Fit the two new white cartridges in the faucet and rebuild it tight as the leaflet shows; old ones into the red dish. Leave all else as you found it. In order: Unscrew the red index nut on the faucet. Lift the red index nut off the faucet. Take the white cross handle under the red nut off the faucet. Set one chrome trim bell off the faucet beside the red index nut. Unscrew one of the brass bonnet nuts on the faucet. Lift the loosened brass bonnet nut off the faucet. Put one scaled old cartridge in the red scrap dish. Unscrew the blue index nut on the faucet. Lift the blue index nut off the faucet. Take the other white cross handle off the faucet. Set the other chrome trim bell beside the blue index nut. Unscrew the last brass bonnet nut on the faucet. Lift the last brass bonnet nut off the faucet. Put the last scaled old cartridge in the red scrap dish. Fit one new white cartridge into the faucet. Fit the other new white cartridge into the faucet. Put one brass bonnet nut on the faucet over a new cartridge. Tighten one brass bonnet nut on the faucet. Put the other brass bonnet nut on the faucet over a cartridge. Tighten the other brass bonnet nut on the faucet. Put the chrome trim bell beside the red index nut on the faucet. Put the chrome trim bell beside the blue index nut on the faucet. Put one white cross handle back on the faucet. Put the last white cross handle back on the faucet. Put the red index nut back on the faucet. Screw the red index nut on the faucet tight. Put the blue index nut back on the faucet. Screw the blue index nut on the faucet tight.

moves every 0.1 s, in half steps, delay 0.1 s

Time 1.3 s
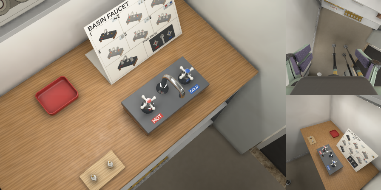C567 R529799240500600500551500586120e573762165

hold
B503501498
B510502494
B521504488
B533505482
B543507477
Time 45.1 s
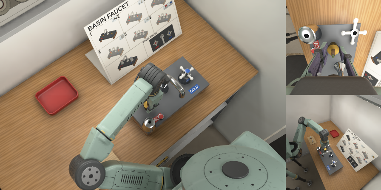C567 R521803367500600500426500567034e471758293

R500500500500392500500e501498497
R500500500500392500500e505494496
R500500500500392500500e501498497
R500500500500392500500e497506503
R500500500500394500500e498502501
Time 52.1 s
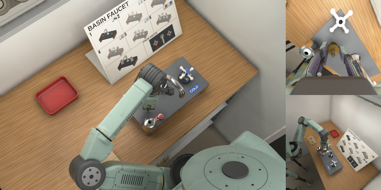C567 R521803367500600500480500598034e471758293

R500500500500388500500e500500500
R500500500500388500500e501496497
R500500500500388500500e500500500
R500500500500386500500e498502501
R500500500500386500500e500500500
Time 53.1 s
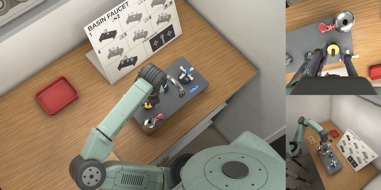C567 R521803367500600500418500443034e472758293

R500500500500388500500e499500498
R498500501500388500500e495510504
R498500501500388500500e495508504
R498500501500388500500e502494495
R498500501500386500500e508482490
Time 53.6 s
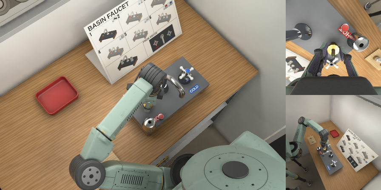C567 R521803367500600500503500400034e472758293

R498500501500394500500e512478488
R498500501500430500500
hold
hold
hold
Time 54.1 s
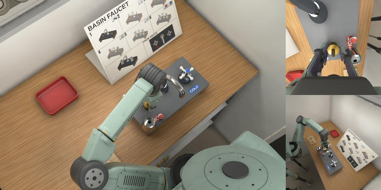C567 R521803367500600500551500414034e474754291

R498500501500502500510
R498500501500504500500
R500500500500516500500
R500500500500534500500e486524513
R500502500500566500500
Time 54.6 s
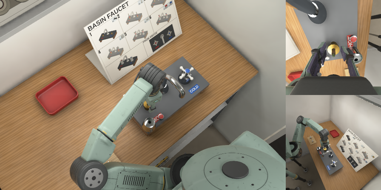C567 R521803367500600500541500409044e472756292

R500502500500594500500
R500500500501610502500
R500500500500610500500e486536522
R500500500500614500500e497510508
R500500500500614500500e502496499
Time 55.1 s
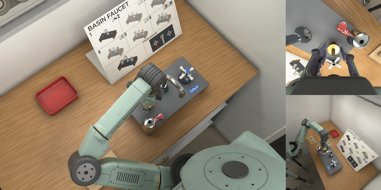C567 R521803367500600500453500412044e468767298

R502500499500612500500e498506505
R500500500500610500500e498506505
R500500500500614500500e500500500
R500500500500612500500e500500500
R500500500500610500500e500500500
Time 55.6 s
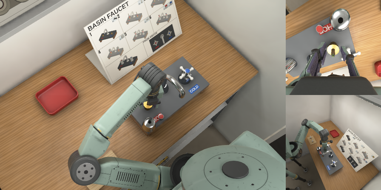C567 R521803367500600500400500491044e468767298

R500500500500614500500e501496497
R500500500500612500500e500496496
R500500500500612500500e500500500
R500500500502612499500e498506501
R500500500502614499500e501498497
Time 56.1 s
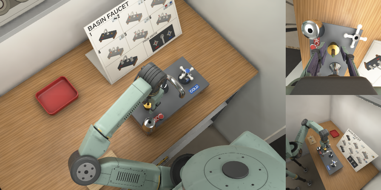C567 R521803367500600500438500579044e468767298

R500500500500612500500e503492497
R500500500500612500500e502498499
R500500500500614500500e499504503
R500500500500612500500e500498500
R500500500500612500500e502492495
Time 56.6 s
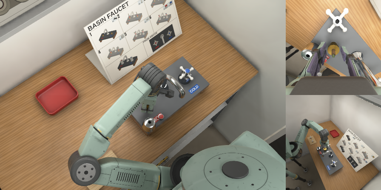C567 R521803367500600500532500595044e468767298

R500500500500612500500e499504503
R500500500500612500500e498508505
R500500500500612500500e499504503
R500500500500614500500e500500500
R500500500500610500500e499502503
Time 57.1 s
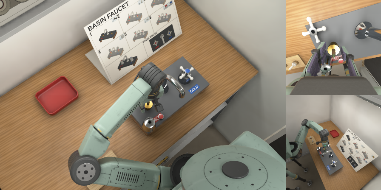C567 R521803367500600500597500524044e468767298

R500500500500612500500e492524517
R500500500500604500500e490532520
R500502500500566500500
R500500500500528500500e499504503
hold
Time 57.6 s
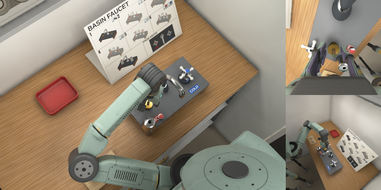C567 R521803367500600500590500456044e466772301

hold
R500500500500498500480
R500500500500496500500
R500500500500484500500
R500500500500466500500
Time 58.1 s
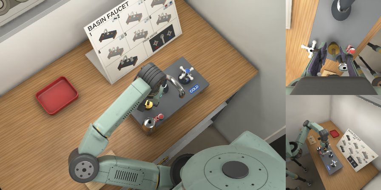C567 R521803367500600500592499461035e467771301

R500500500501434502500
R500500500501406502500e521442464
R500500500500390500500
R498500501500388500500e522450470
R498500501500386500500e513472485
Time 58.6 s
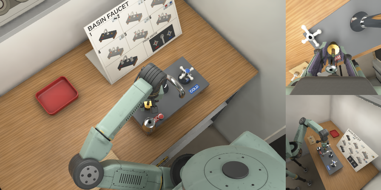C567 R521803367500600500593500536034e471759293

R498500501500386500500e506488493
R498500501500386500500e500500500
R498500501500388500500e498504501
R498500501500386500500e494510505
R498500501500386500500e496506502
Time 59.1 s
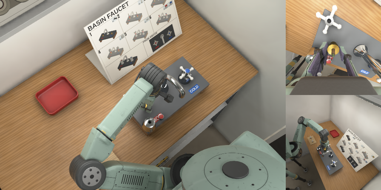C567 R521803367500600500520500598034e472758293

R497500499500386500500e498504501
R497500499500388500500e500504500
R497500499500388500500e498504501
R499500498500386500500e499500498
R499500498500386500500e501496497
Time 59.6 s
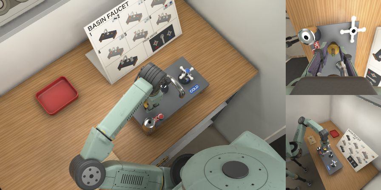C567 R521803367500600500429500571034e471758293

R499500498500386500500e500502500
R499500498500388500500e498504501
R499500498500388500500e500502500
R499500498500388500500e502496495
R499500498500390500500e500502500
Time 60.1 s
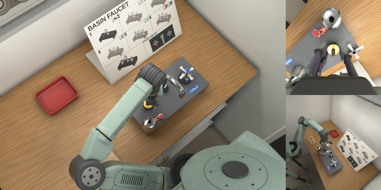C567 R521803367500600500402500479034e472758293

R499500498500386500500e499502503
R500500500500388500500e500498500
R500500500500386500500e504494498
R500500500499388498500e500502500
R500500500499388498500e499504503
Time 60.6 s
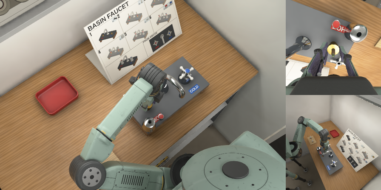C567 R521803367500600500464500407034e472757292

R500500500500388500500e502498499
R500500500500386500500e505492496
R500500500500394500500e512476488
R500500500500432500500
R500500500500472500500
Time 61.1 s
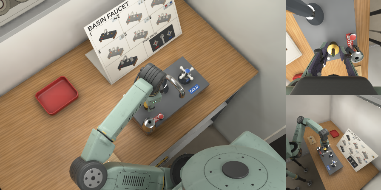C567 R521802367500600500549500413034e474754291

hold
hold
R500500500500502500510
R500500500500504500509
R500500500500516500500
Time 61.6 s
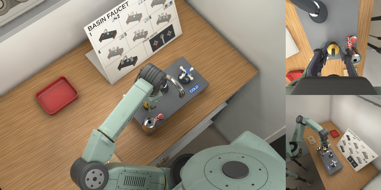C567 R521802367500600500551500414038e474754290

R500500500500534500500
R500500500500566500500
R500500500500596500500e473560537
R501500502500612500500
R501502502498616501500e483542530
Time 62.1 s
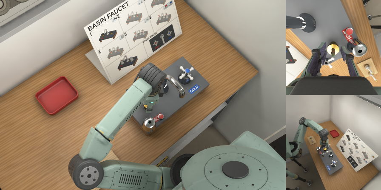C567 R521802367501600500489500401043e469765297

R500500500501616502500e496512511
R499500498501614502500e499504503
R500500500500614500500e499504503
R500502500500616500500e503498501
R500500500500614500500e502496499
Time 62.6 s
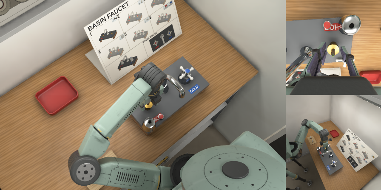C567 R521803367500600500410500457043e468767298

R500500500500616500500e499502503
R500500500500614500500e500504504
R500500500500616500500e500500500
R500500500500616500500e501496497
R500500500500614500500e500500500
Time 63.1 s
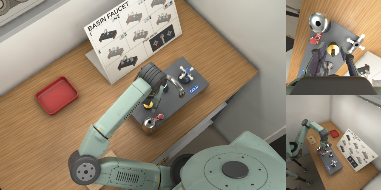C567 R521802367500600500416500555043e468767298

R500500500500616500500e499504503
R500500500500614500500e500500500
R500500500500618500500e501496497
R500500500500616500500e500500500
R500500500500616500500e499502503
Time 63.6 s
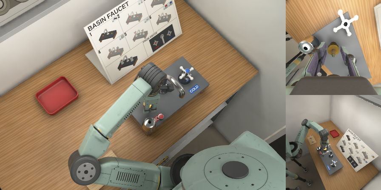C567 R521802367500600500503500600043e468767298

R500500500500616500500e499498498
R500500500500616500500e503490492
R500500500500616500500e504490494
R500500500500616500500e500500500
R500500500500610500500e500500500
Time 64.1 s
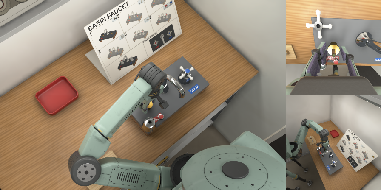C567 R521802367500600500587500550043e468766298

R500500500500570500500
hold
R500500500500504500500
hold
R500500500500500500481
hold
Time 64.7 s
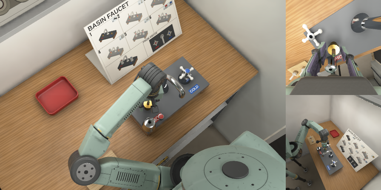C567 R521803367500600500598500521043e468767298

R500500500500496500500
R500500500500484500500
R500500500500466500500e510472484
R500500500500432500500
R500500500500402500500
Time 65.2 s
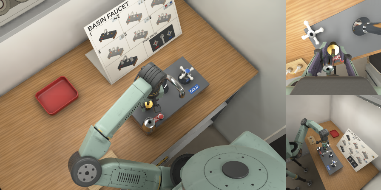C567 R521802367500600500590500545034e470762295

R497500499500388500500e517466479
R499500498500384500500e506490493
R499500498500384500500e499504503
R499500498500384500500e502498499
R500500500500386500500e500500500
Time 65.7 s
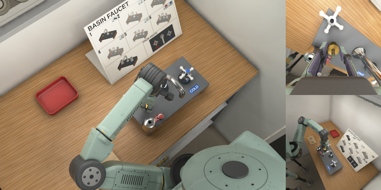C567 R521802367500600500511500599034e472758293

R500500500500384500500e499502503
R499500498500384500500e497506503
R499500498500384500500e498504501
R500500500500386500500e502496499
R500500500500382500500e505492496
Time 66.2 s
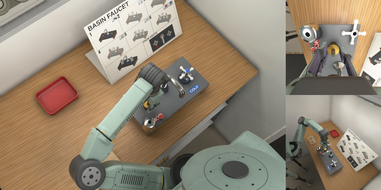C567 R521802367500600500421500562034e472758293

R500500500500382500500e502498499
R500500500499384498500e495508504
R500500500500384500500e495508504
R500500500500386500500e500498500
R500500500500382500500e503496497
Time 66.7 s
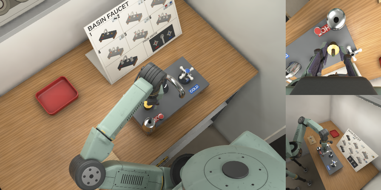C567 R521802367500600500407500464034e472758293

R500500500500386500500e501498497
R500500500500386500500e499502498
R500500500500386500500e496506502
R500500500500384500500e498502501
R500500500500382500500e501496497
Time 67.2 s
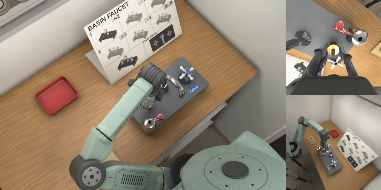C567 R521802367500600500482500402034e472758293

R500500500500384500500e510480489
R500498500500392500500e510482489
R500494500500432500500
R500488500500470500500
R500490500
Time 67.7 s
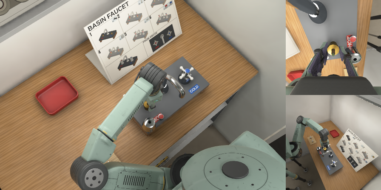C567 R521801367500600500551500414034e474754291

R500494500
Re495506504
hold
hold
R500480500
